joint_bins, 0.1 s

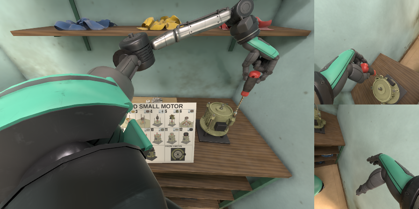R joints 112 105 -57 126 -72 100 -161, 258 -375 482, 0 0 -100, 99 14 0, 96, tips 15 -12 123, 21 106 124, 4 106 125, -13 107 122, -28 104 102. L joints 102 52 -84 79 117 -72 -31, 543 198 392, 2 -8 -100, -50 86 -8, 10, tips 6 -29 123, 16 -63 125, 7 -45 63, -10 -43 56, -22 -42 51. Torso joints 411. Base. Head 57 39. Camera 50 73 581, 42 65 -63, 84 -55 -1

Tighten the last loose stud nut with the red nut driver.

128 127 128 128 128 129 129 255 128 128 128 128 128 128 128 128 128 128 128 128 128 128 128 136 137 119 148 102 141 182 0 128 128 128 128 128 128 128 128 128 128 128 128 128 128 128 128 128 128 128 128 128
